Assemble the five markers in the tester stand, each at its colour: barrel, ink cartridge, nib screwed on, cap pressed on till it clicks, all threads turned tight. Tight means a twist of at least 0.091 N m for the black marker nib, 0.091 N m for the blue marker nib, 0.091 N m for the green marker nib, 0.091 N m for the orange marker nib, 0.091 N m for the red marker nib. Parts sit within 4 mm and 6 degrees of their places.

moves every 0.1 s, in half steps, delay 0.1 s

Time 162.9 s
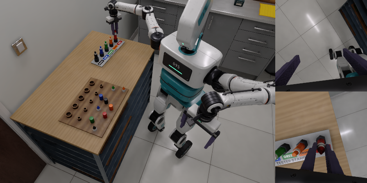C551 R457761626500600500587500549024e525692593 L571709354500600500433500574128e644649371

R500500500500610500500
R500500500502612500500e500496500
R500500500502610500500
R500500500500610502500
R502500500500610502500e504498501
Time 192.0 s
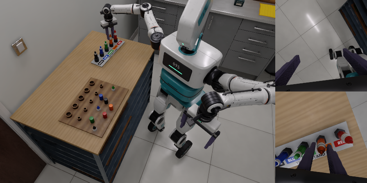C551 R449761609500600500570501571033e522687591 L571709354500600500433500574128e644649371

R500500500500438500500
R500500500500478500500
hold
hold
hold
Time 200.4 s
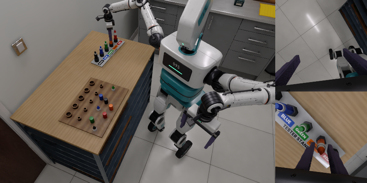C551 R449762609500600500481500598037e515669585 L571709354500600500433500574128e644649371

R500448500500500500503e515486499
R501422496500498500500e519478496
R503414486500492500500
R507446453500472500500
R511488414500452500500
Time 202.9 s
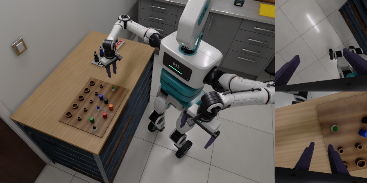C551 R462760493500600500440500420040e477710561 L571709354500600500433500574128e644649371

R511528435500464500500e471540441
R505536473500484500500e491510482
R502526492
R500510498
hold
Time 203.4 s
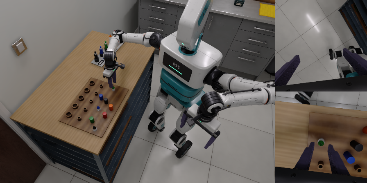C551 R463767481500600501459501409040e473716553 L571709354500600500433500574128e644649371

hold
R500516502
R500534502
R500548502
R500552500
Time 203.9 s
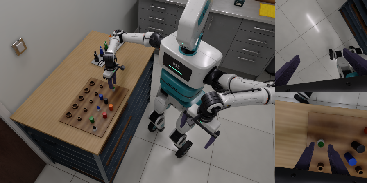C551 R463772481500600500459500409040e474717554 L571709354500600500433500574128e644649371

R500544500
R500532500
R500516502
hold
R500500500
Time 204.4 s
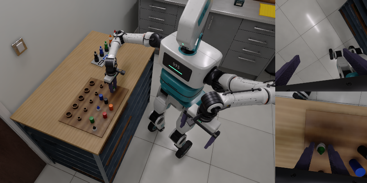C551 R463781481500600500459501409040e475719555 L571709354500600500433500574128e644649371

R500500498500500500479
hold
hold
hold
hold
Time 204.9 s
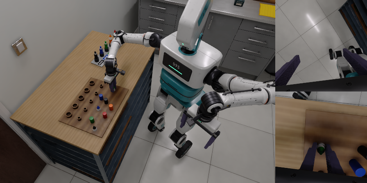C551 R463781481500600500459501409024e475719555 L571709354500600500433500574128e644649371

hold
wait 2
R498476510500492500500
R495452524500480500500
R489452555500454500500
R483466586500428500500
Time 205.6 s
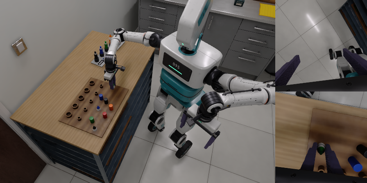C551 R462773487500600501476500403024e476712561 L571709354500600500433500574128e644649371

R478476602500414498500
R477478604500410498500
R478480602500410500500
R478478602500412500500
R478478602500414500500
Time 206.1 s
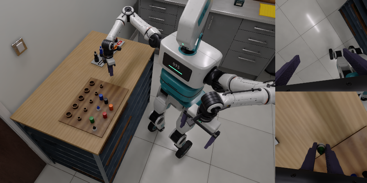C551 R456767515500600500555500417024e494679577 L571709354500600500433500574128e644649371

R478480602500414500500
R478480602502412500500e557466522
R478480600502412500500
R478482602502412500500
R477482604502410500500
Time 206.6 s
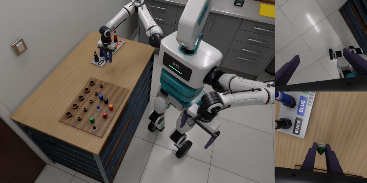C551 R450762543499600499599501483024e510669582 L571709354500600500433500574128e644649371

R477480604502408500500
R477480606502408500500
R479480606502408498500
R477480604502408500500
R477480604502408500500e506526511
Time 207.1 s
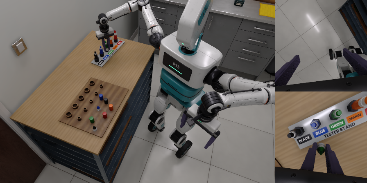C551 R444756572499600499577501564024e516671586 L571709354500600500433500574128e644649371

R477480604502408500500
R481484586502422500500
R486488562502444500500
R491494535502466500500
R495502513
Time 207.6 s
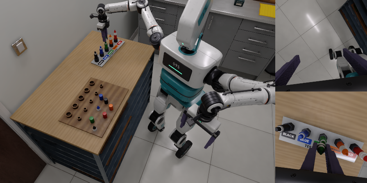C551 R440752592500600499526501597024e514676587 L571709354500600500433500574128e644649371

R500506502
R500506500
hold
hold
R500506498
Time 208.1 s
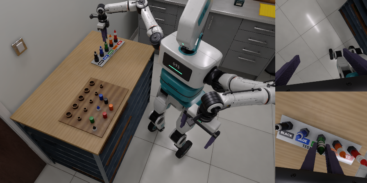C551 R440753593500600499525501597024e514676587 L571709354500600500433500574128e644649371

R500512498
R500516500
R500516500
R500518500
R500518498
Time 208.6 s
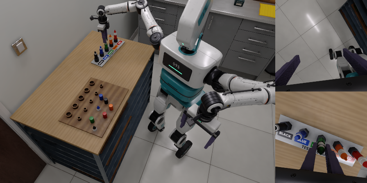C551 R440757593500600499525501597024e514677587 L571709354500600500433500574128e644649371

R500514498
R500512500
R500508500
R500504500
hold
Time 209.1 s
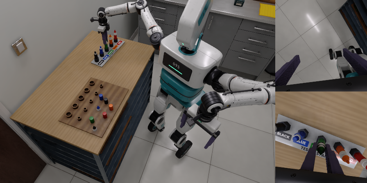C551 R440760593500600499525501597024e514678587 L571709354500600500433500574128e644649371

hold
R500502500500546500500
R500500500500592500500
R500500500500608500500e501488496
R500500500500610500500
R500500500500610500500
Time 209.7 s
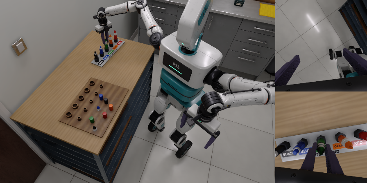C551 R440760593499600500585501553024e513675586 L571709354500600500433500574128e644649371

R500500500500610500500
R500500500500610500500e499490496
R500500500500608500500
R500500500500608500500
R500500500500610500500
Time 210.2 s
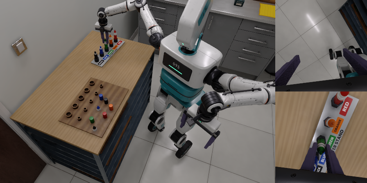C551 R440760593499600500589501454024e512671584 L571709354500600500433500574128e644649371

R500500500500610500500
R500500500500610500500
R500500500500610500500
R500500500500610500500
R500500500502610500500
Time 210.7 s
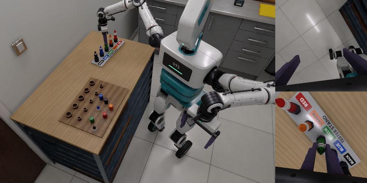C551 R440760593500600501505501400024e509665581 L571709354500600500433500574128e644649371

R500500498502608500500
R500500500500608500500e490486488
R500500500500610500500
R500500500500610500500
R498500500500610500500
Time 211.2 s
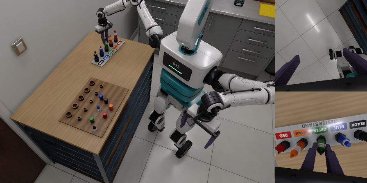C551 R440760593501600500416501445024e505660576 L571709354500600500433500574128e644649371

R498500500500610500500
R498500500500608500500
R500500500500608500500
R498500500500610500500
R498500500502610500500e484486476
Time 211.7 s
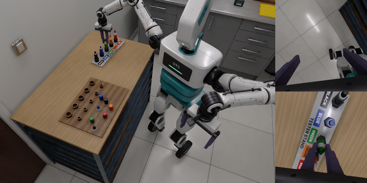C551 R440760593501600499406501535024e501656571 L571709354500600500433500574128e644649371

R498500500502608500500
R500500500500608500500
R500500500500602502510
R500500500500564500509
R500500500500522500500
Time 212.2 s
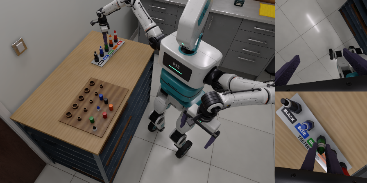C551 R440761593500600499479501598024e496653563 L571709354500600500433500574128e644649371

hold
R500500500500492500500
R500500500500454500500
R500500500500412500500
R500500500500394500500
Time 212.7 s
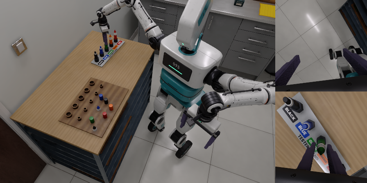C551 R440760593500600499448501586033e498653566 L571709354500600500433500574128e644649371

R502500500500390500500
R502500500500390500500
R500500500500390500500e521520529
R500500500500390500500
R500500500500390500500
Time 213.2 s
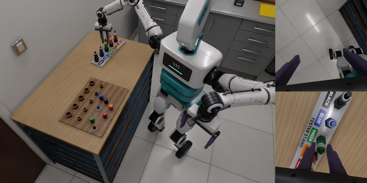C551 R440760592501600499400501498033e503658573 L571709354500600500433500574128e644649371

R500500500502392500500
R500502500502392500500
R500502500500390500500
R502500500500390500500
R502500500500390500500
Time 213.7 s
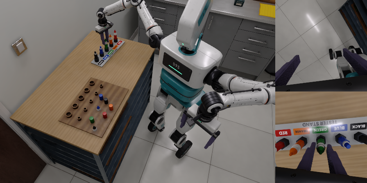C551 R440761592500600501451501413033e507663578 L571709354500600500433500574128e644649371

R500500500500392498500
R500500500500392498500e513524519
R500500502500390500500
R500500500500390500500
R500500500500390500500
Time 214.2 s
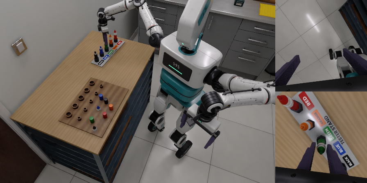C551 R440760593499600501551501414033e511668583 L571709354500600500433500574128e644649371

R500500500500390500500
R500502500500390500500
R500500500500390498500
R500500498500390498500
R498500500500392500500e506522509
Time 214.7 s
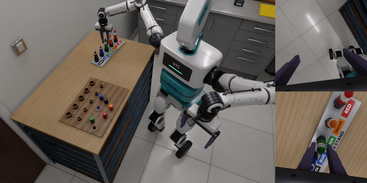C551 R440760593499600500600501501033e513672585 L571709354500600500433500574128e644649371

R500500500500392500500
R500500500500390500500
R500500500500390498500
R500500500500390500500
R500500500500398500486
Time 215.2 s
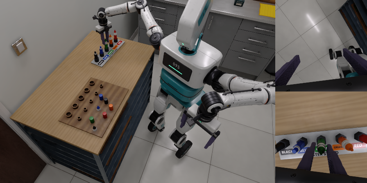C551 R440760592499600499550501587033e514677587 L571709354500600500433500574128e644649371

R500500500500436500500
hold
R500500500
hold
R500500500500500500500
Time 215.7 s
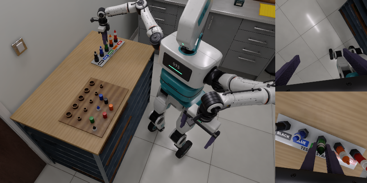C551 R440760592499600499523501597024e514678587 L571709354500600500433500574128e644649371

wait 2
R500500500500546500500e500500500
R500500500500592500500
R500500500500608500500
R500500500500610500500
R500500500500610500500e497488495
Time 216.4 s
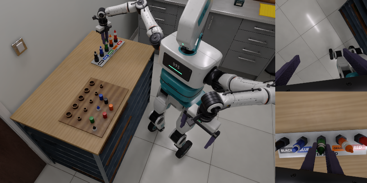C551 R440761593499600499578501563024e513675586 L571709354500600500433500574128e644649371

R500500500500610500500
R500500500500610500500
R500500500500610500500
R500500500500610500500
R500500500500610500500
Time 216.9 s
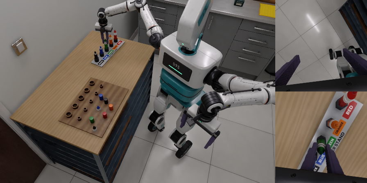C551 R440761593499600501593501465024e512670584 L571709354500600500433500574128e644649371

R500500498500610502500e495488495
R500500498500610502500
R500500500498610502500
R500500500498610500500
R500500498500610500500
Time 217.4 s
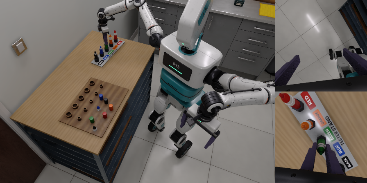C551 R440761593500600501516501401024e509666581 L571709354500600500433500574128e644649371

R500500498500610500500
R500500500500610500500
R498500500500610500500
R498500500500610500500e487486485
R498500500500610500500
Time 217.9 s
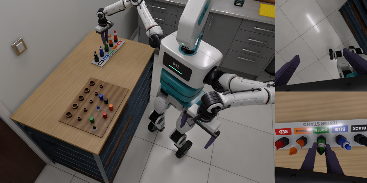C551 R440761593501600501423501437024e505661577 L571709354500600500433500574128e644649371

R498500500500610500500
R500500500500610500500
R500500500500610500500
R500500500500610500500
R498500500502610500500
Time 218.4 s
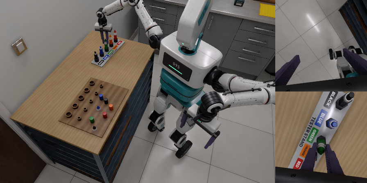C551 R440761592501600499407501536024e501656571 L571709354500600500433500574128e644649371

R500500500502608500500e484486476
R500500500500608500500
R500500500500602500510
R500500500500564500509
R500500500500522500500
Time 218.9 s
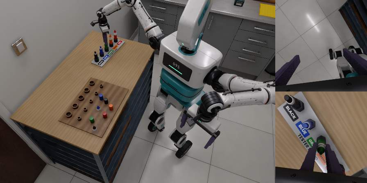C551 R440761593500600499477501597024e496653564 L571709354500600500433500574128e644649371

hold
R500500500500492500500
R500500500500452500500
R500500498500412500500
R500500500500394500500
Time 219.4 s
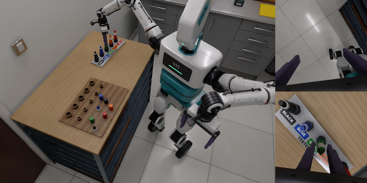C551 R440761592500600499466501594034e497653565 L571709354500600500433500574128e644649371

R502500500500390500500
R500500500500390500500
R500500500500390500500
R500500500500390500500e519520526
R502500500502392500500
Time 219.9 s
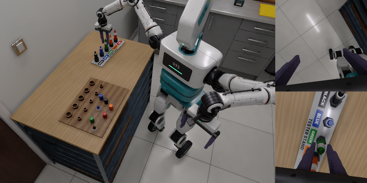C551 R440761592501600499400501509033e503659574 L571709354500600500433500574128e644649371

R500500500500392500500
R500500500500390500500
R500502502500390500500
R502502500500390500500
R500500500500392500500
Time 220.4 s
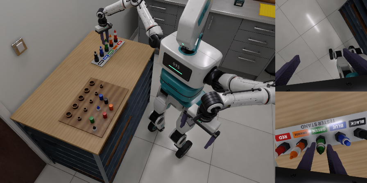C551 R440761592501600500442501418033e507663579 L571709354500600500433500574128e644649371

R500500500500392500500
R500500500500390500500e515522517
R500500500500390500500
R500500500500390500500
R500500500500390500500
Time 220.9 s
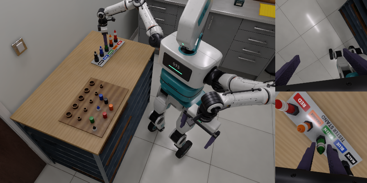C551 R440761593499600501541501409033e511669583 L571709354500600500433500574128e644649371

R500500500500390500500
R500500500500390500500
R500500500500390498500
R500500500500392500500
R500500502500392500500e508520510
